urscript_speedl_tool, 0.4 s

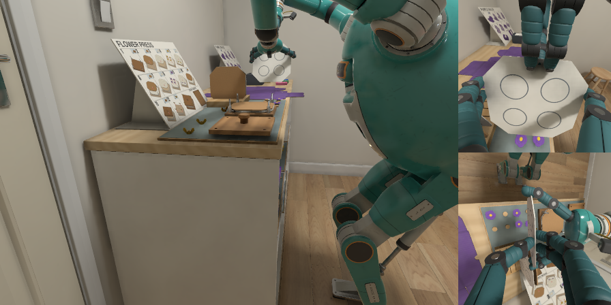R 178 -26 1179, -11 87 -49, -20 -50 -84, 0, tips 0 -8 145, 12 8 146, -12 7 146. L 170 23 1163, 21 38 90, 97 -2 -22, 126, tips 0 84 141, 12 -83 141, -12 -83 141. Base. Camera 1016, -1 34 94, 100 4 0

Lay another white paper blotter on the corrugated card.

speedl(in_tool([0.000, 0.000, 0.000, 0.00, 0.00, 0.00]), a=5) # right
rq_move(240) # right
set_thumb([0.000, -0.023, 0.005]) # right
set_index([0.000, 0.020, 0.004]) # right
set_middle([0.000, 0.020, 0.005]) # right
speedl(in_tool([0.000, 0.000, 0.000, 0.00, 0.00, 0.00]), a=5) # left
rq_move(0) # left
set_thumb([0.000, 0.000, 0.000]) # left
set_index([0.000, 0.000, 0.000]) # left
set_middle([0.000, 0.000, 0.000]) # left
set_base([0.000, 0.000, 0.000])
